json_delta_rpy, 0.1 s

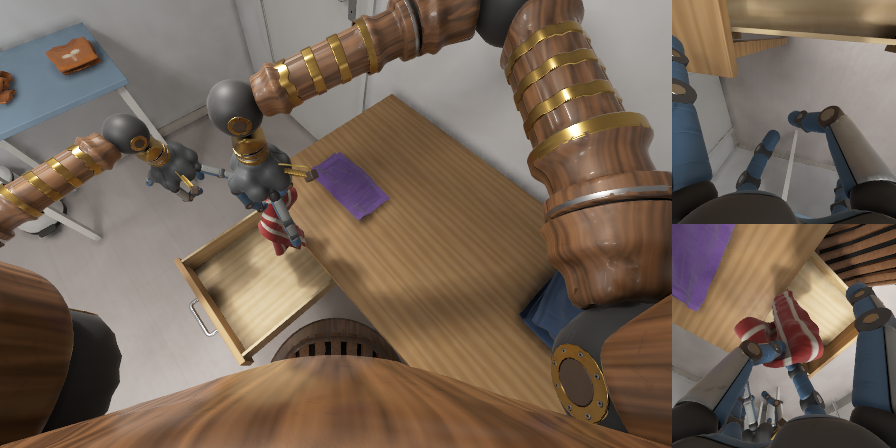R 452 157 999, 0 0 -100, -55 84 0, 0, tips 0 -9 179, 116 0 177, -3 10 179, -116 0 177. L 602 422 870, 24 -7 -97, -97 -1 -24, 24, tips 0 22 179, 146 0 158, 0 -22 179, -146 0 157. Base. Head 0 63. Camera 99 4 1591, 45 0 -89, 0 -100 0

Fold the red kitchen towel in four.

{"right": {"position": {"x": -0.3, "y": 0.5, "z": 0.1}, "rotation": {"roll": 0.0, "pitch": 0.0, "yaw": -3.2}}}
